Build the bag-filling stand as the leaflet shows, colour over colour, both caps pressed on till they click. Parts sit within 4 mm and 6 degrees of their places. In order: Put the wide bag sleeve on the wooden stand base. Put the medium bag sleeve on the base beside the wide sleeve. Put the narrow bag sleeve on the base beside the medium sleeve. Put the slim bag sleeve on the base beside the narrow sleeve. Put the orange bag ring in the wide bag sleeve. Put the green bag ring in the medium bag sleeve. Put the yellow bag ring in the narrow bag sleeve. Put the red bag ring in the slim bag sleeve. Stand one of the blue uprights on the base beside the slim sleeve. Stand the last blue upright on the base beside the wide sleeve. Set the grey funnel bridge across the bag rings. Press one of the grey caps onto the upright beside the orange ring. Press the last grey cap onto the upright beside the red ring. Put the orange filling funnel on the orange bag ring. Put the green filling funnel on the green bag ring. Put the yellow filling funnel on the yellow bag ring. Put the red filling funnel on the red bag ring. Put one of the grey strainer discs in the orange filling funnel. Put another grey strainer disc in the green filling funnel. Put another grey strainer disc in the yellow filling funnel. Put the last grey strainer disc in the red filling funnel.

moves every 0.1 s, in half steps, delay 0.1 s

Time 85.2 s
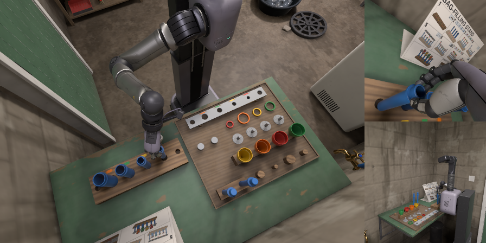C569 R474667287500600499484499401017t512523604i521553606m505552604r492536547e437652366

hold
hold
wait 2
R502500502
R500504500499500496500
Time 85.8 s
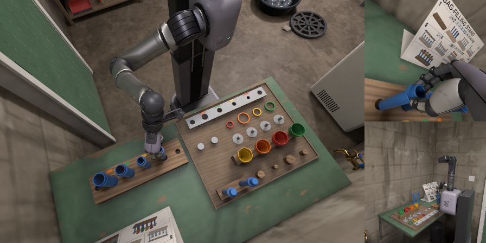C569 R475667287500600499484499401017t513523605i521553606m505552604r492536547e437652366

R498508500499500494500
R498510498499500494500t503515495m500496499
R498512500499500494500
R500512500
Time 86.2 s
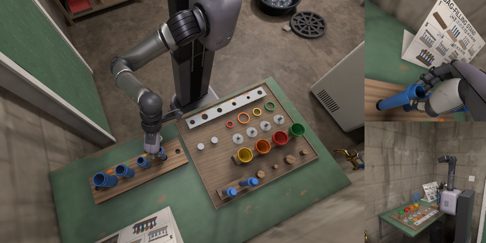C569 R474668286503600499484499401017t513524604i521553606m505552605r492536547e437653367

R502512502
R502512500
R502512502
R502514502t503514496i497489496
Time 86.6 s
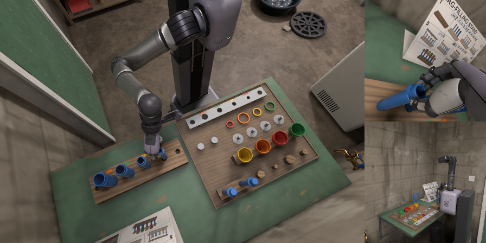C569 R474670286504600498484499401017t513524604i521553606m505552605r492536547e437655368

R502518502t503516495i497488495m500495498
R502498500t503518494i497487495m500494498
hold
hold
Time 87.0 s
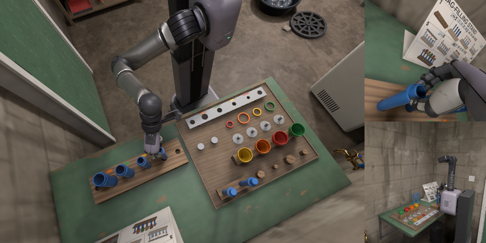C569 R474670287504600498484499401016t513524604i520553605m505552604r492536547e437655369

Rm500495498
hold
hold
R502498502t502514496i499489496m500497499
R502494502
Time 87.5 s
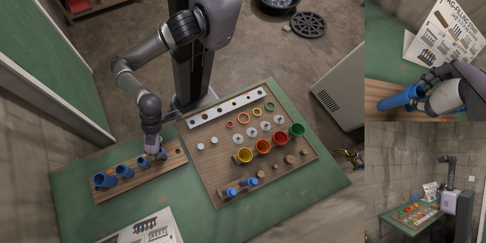C569 R474670286504600499484499401016t513524604i519553605m506552605r492536547e437654368

R502490502498500502500
R503490503495500503500
R503496503495500505500
R503504503
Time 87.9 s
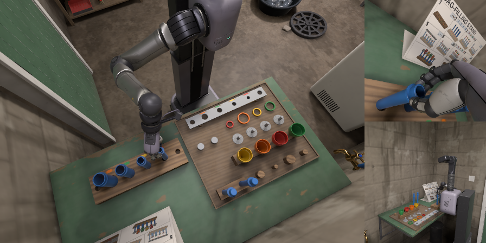C569 R474669286503600498484498401017t513523604i521553605m506552605r492536547e437654368

R502508502
R502512502
R502512502
R502514502
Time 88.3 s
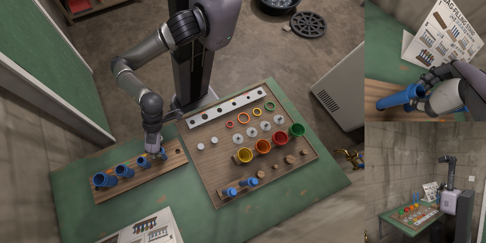C569 R474670287502600496484497401017t513523604i521553605m506552605r492536547e436655369

R502498500500500500500t502517495i498488496m500496499
R502498500
hold
Rm499495498
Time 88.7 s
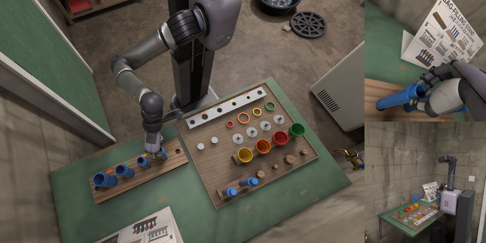C569 R474670287502600496484496401016t513524604i521553605m506552605r492536547e436655369

Ri497487496
hold
Rt502514496i497489496m500497499
R502496500
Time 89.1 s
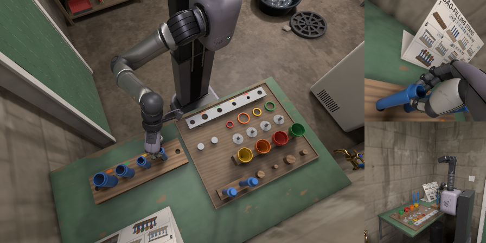C569 R474670287502600496484496401016t513524604i520553605m505552605r492536547e436655369

R502492500i498489496
R502490500501500504500
R502492502501500506500
R502500502
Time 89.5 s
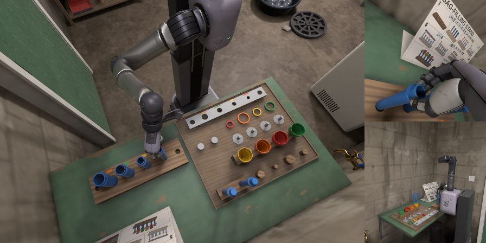C569 R474669287501600496484497401017t513523604i520553605m505552605r492536547e436654369

R504506501
R502510500
R502512500
R502512500
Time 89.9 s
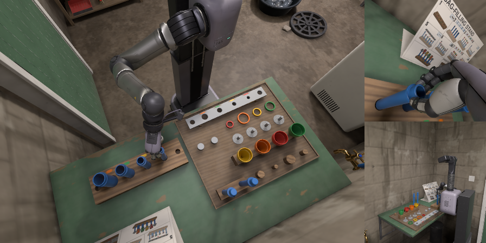C569 R474670287499600497484497401017t513523604i520553605m505552605r492536547e436653368

R502512502
R502512502
R502512502
R502512502
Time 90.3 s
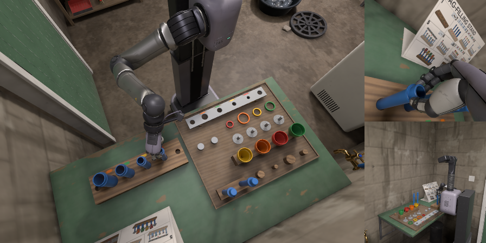C569 R474672287499600497484497401017t513523604i520553605m505552605r492536547e436654369

R502512502
R502514500
R502512500
R502508500
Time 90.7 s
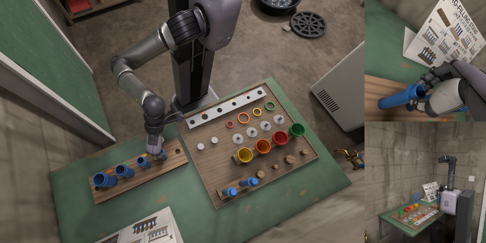C569 R474675287499600497484497401017t513523604i520553605m505552605r492536547e436654370

hold
hold
Rt501511497i499492497
R500498502t500504499i500497499m500499499
Rt500499500i500501500m500501500
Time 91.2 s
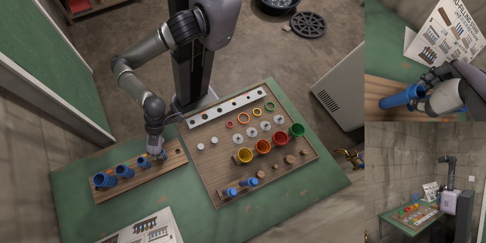C569 R474675287499600497484497401017t513523604i520553605m505552605r492536547e436655370

Rt500498500i500502500m500502500
Rt500497500i499503500m500504500
Rt500496500i500504500m500505500
Rt500489500i500512500m500513500r500499504
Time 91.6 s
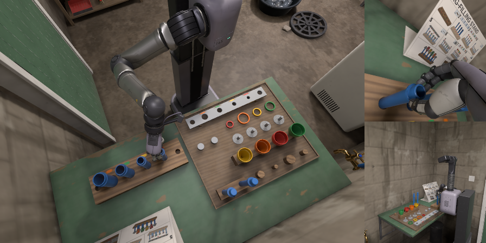C569 R474675287499600497484497401023t513521604i520556605m505555605r492536547e436655370

Rt500481500i500519500m500520500r500498505
Rt500480500i500521500m500521500r500498506
R504492499t500486500m500515500r500499504
R506472499r500500503
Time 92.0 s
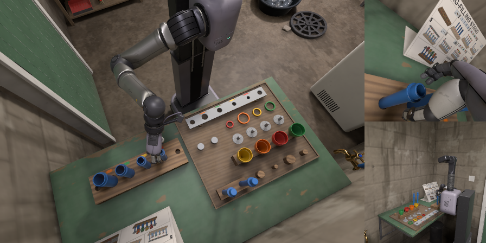C569 R474675287499600497484497401066t512500605i520579606m505578605r492534553e436655370

R513454501500496502500r500500502
R533450511502490502500
R558460522502482500500r500500501
R589480534502474500500e503484477
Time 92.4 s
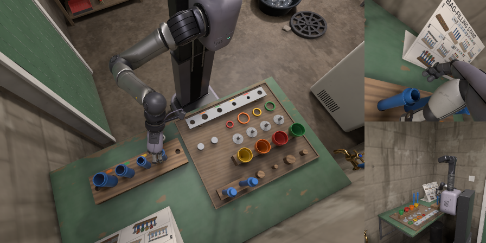C569 R477669287499600497487497401070t512498605i520580605m505581605r492534555e436652368

R610502537502468500500
R625516538502464502500
R630526535502462500500
R634530532502462500500
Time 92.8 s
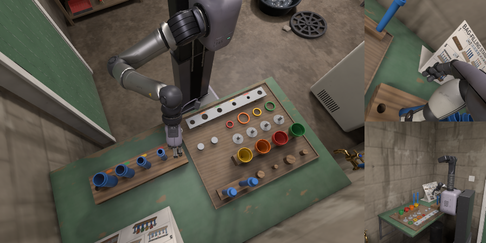C569 R495669293499600498504498400070t512498605i520580605m505581605r492534555e437648363

R634530530502462500500
R635530530502462500500
R634532530502462500500
R632532535502462500500
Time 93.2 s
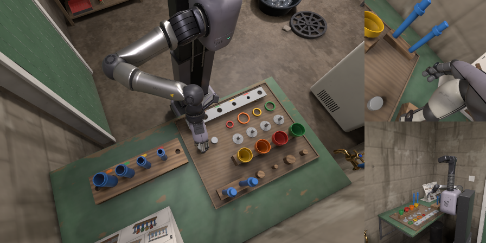C569 R519675298499600498528499404070t513498605i520580605m505581605r492534555e442628349

R631532539502462498500
R629532546502462498500
R626532554502462498500
R623532565502460500500
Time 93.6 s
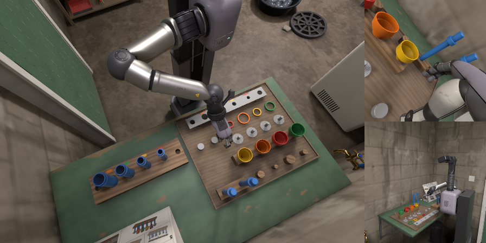C569 R537679304499600499546499411070t513498605i520580605m505581605r492534555e453614340

R619530574502460500500
R609532585502462498500
R598538593502464498500
R583550597502466498500
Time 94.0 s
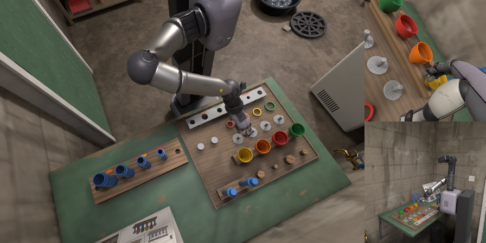C569 R556685316499600499564500423070t513498605i520580605m505581605r492534555e471607331

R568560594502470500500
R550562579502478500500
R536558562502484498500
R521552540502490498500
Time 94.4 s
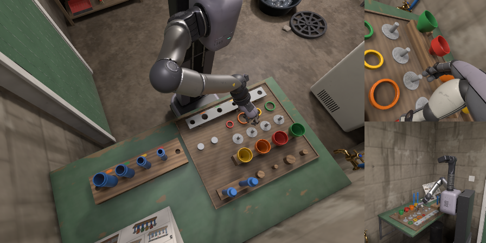C569 R567695331499600500576501435070t513498605i520580605m505581605r492534555e489611324

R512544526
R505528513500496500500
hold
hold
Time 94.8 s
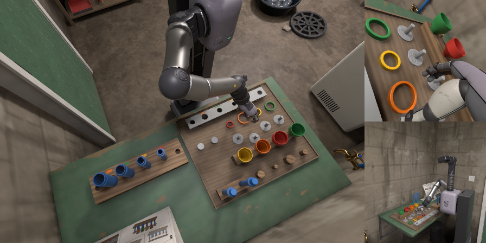C569 R568701334500600501577501437070t513498605i520580605m505581605r492534555e492615323

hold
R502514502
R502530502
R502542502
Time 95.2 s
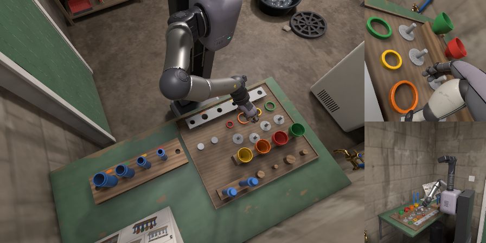C569 R568702334500600500578501437070t513498605i520580605m505581605r492534555e493615323

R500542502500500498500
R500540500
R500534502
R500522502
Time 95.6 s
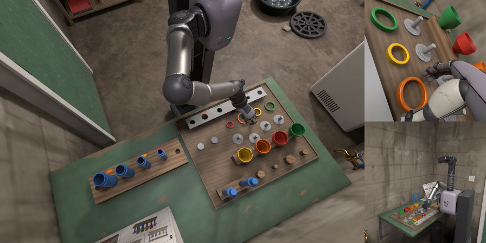C569 R568709334500600500578500437070t513498605i520580605m505581605r492534555e494621321

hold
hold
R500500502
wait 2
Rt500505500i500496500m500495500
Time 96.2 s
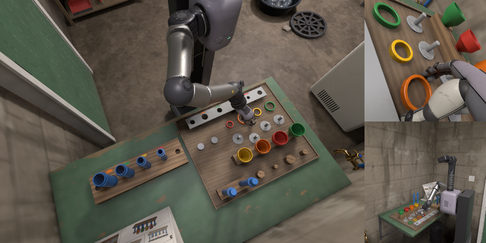C569 R568711334500600500578500437070t513498605i520580605m505581605r492534555e495623321

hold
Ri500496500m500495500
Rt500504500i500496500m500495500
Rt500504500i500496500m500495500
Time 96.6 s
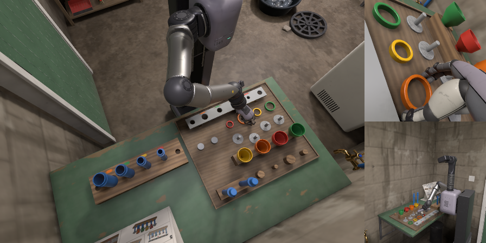C569 R568711334500600500578500437061t513503605i520576605m505576605r492534555e495623321

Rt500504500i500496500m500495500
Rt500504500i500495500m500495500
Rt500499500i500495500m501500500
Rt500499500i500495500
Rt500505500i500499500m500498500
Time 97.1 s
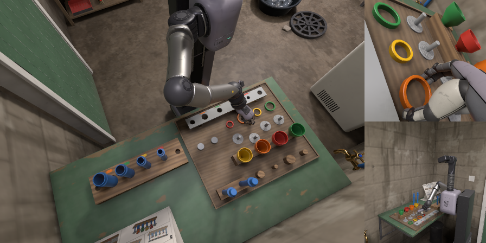C569 R568711334500600500578500437054t513504605i520570605m505571605r492534555e495623321

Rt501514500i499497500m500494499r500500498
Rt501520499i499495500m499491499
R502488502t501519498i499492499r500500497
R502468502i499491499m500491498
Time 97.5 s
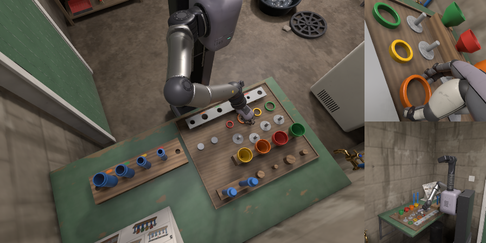C569 R568711334500600500578500437051t513507605i520571606m505571605r492534554e495623321

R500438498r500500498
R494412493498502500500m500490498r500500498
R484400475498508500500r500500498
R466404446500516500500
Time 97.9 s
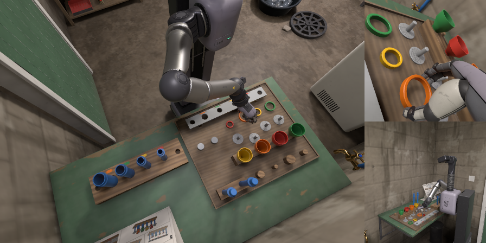C569 R568701333500600500577500437051t513507605i520571605m505570605r492534551e492617322

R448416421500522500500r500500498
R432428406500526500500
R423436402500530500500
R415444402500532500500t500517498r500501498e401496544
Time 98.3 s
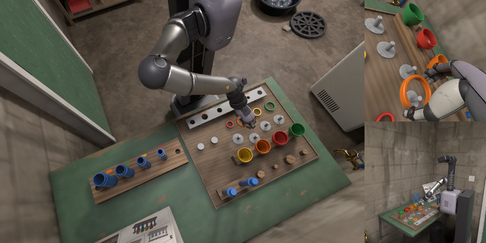C569 R559688320501600500569499428051t513507605i520571605m505570605r492534549e479608327

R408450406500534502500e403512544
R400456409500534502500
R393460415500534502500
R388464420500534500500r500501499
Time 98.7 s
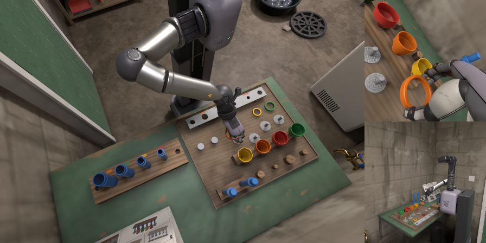C569 R544680304500600500554500416051t512507604i520570605m505570605r492535547e463608335

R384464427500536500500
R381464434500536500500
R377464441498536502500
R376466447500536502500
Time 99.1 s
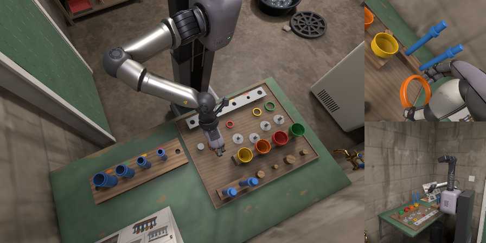C569 R524674292501600500536500407051t512507604i520570605m505570605r492536546e448617343

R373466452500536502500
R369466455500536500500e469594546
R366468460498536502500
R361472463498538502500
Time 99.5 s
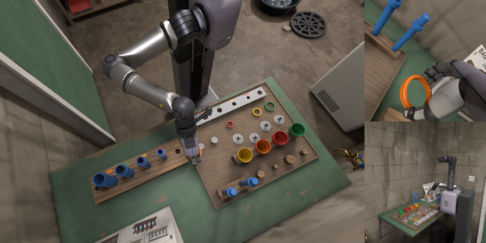C569 R504668284501600500517500401051t512507604i520570605m505570605r492536546e440633352

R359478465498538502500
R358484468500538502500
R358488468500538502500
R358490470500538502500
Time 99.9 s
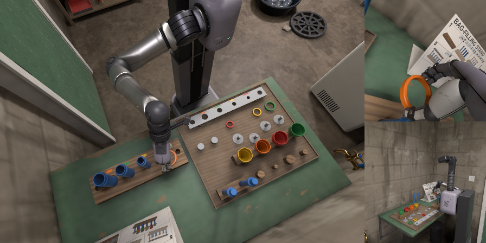C569 R480665278501600500496500400051t512507604i520570605m505570605r492536546e438643358

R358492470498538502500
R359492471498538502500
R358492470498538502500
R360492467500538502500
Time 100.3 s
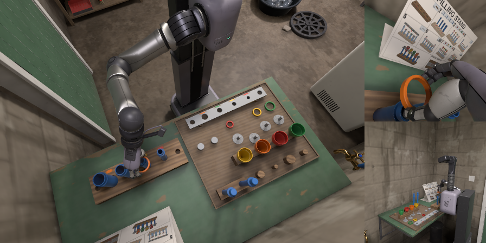C569 R457664273501600500475500403051t512507604i520570605m505570605r492536546e437647361

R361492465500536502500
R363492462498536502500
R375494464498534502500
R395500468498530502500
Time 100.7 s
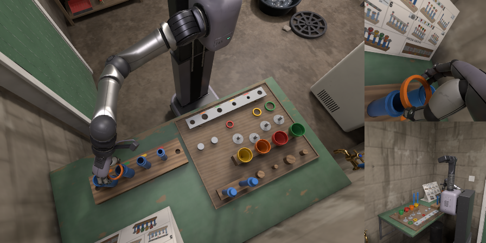C569 R434663267501600500456500410051t512507604i520570605m505570605r492536546e437644360

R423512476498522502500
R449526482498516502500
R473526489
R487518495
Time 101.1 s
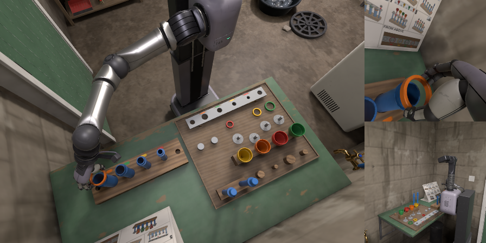C569 R421667263500600500445500417051t512507604i520570605m505570605r492536546e438638356

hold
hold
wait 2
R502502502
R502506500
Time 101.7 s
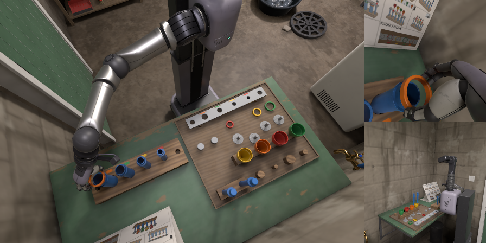C569 R420668262500600499444499417051t512507604i520570605m505570605r492536546e438638356

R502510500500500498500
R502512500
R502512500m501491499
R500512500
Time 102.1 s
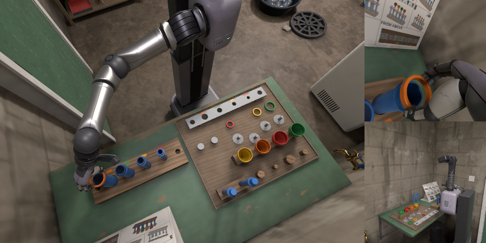C569 R420670262500600499444500417051t512507604i520570605m505570605r492536546e438638356

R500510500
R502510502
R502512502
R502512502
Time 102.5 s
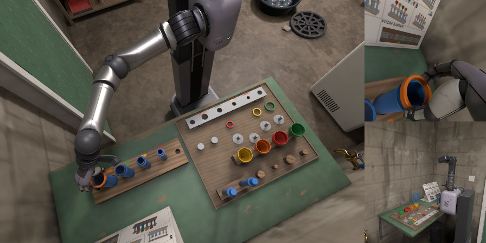C569 R420672262501600499444500417051t512507604i520570605m506570605r492536546e438639357

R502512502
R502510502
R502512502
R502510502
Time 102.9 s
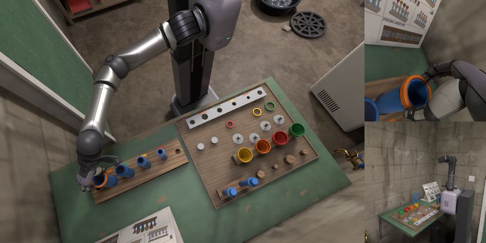C569 R420674262501600499444500417051t512507604i520570605m506570605r492536546e438639357

R502508502
hold
hold
R502500502t501513499i499494500m500493499
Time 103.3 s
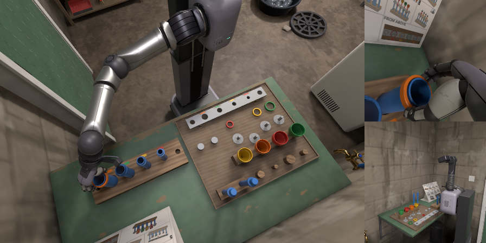C569 R420675262501600499444500417052t512506604i520571605m505571605r492536546e438639357

R502498502t500504500i500498500m500498500
Rt500499500i500501500m500501500
Rt500498500i500502500m500502500
Rt500497500i500503500m500503500
Rt500496500i500504500m500504500
Rt500494500i500507500m500507500r500499504
Ri500505500r500499505
Rt501498500r500500506
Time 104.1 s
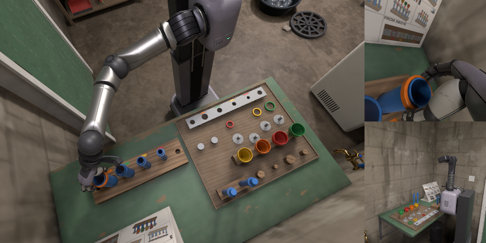C569 R420675262501600499444500417062t512502604i520576605m506576605r492536547e438639357

R502484502m500501500r500499505
R504462501r500499504
R524448505500494500500
R552448513500486500500
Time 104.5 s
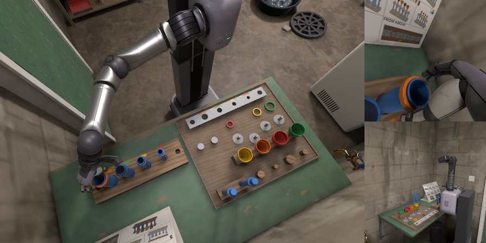C569 R420673262501600499444500417067t513500604i520579605m506579605r492534554e438639357

R585462522500478500500
R613478529500472500500
R630490535500468500500
R639498537500464500500
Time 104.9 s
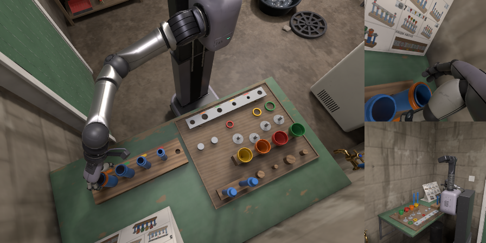C569 R431667264501600499453500412067t513500604i520579605m506579605r492534555e437641359

R642500541500464500500
R642502543502464500500
R643502545502464500500e501510504
R641502545502462500500e502508500
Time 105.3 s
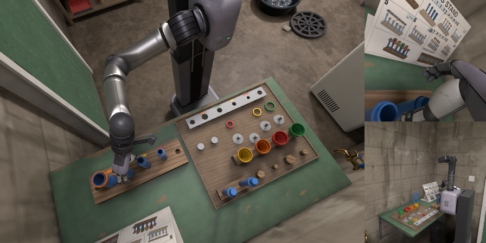C569 R454666270500600499471499404067t513500604i520579605m506579605r492534555e436645362

R641502547502462500500
R640504549502462500500
R640508549500464500500
R638514552500464498500
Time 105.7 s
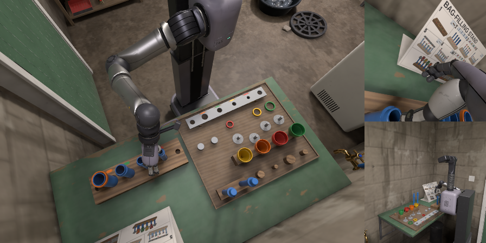C569 R476667278500600499492499400067t513500604i520579605m506579605r492534555e437645361

R636520552500464498500
R635524555502464498500
R633528557502464500500
R633530557502464500500
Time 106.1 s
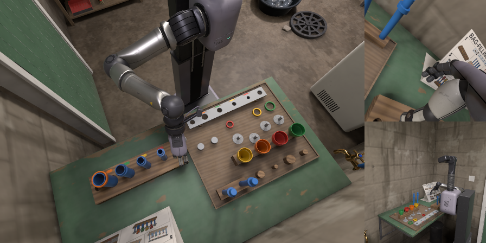C569 R498670286500600499512499401067t513500604i520579605m506579605r492534555e438639357

R632528559500464500500
R630528562500464500500
R631528564500464498500
R629528564502462498500
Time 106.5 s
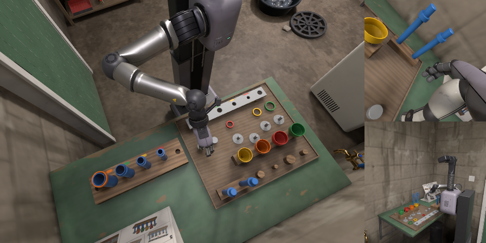C569 R520674295500600499532500405067t513500604i520579605m506579605r492534555e443627348

R629528566502462498500
R628528568502464500500
R626528573500464500500
R627530575500464500500
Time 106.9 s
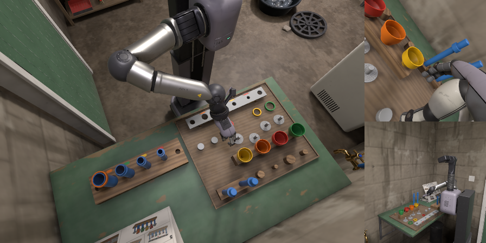C569 R541679306500600500551500414067t513500604i520579605m506579605r492534555e457613337

R625530575500464498500
R623528577502464498500
R622528580502464498500e623500463
R620530582500464498500
